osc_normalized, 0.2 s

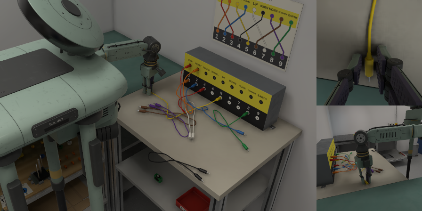R 720 289 19, -1 3 -100, -98 -20 1, 22. Base. Camera -312 -833 997, 57 58 -58, 73 -68 3

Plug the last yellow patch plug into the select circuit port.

[-0.003, 0.002, -0.004, 0.000, 0.000, 0.000, 0.99, 0.000, 0.000, 0.000]
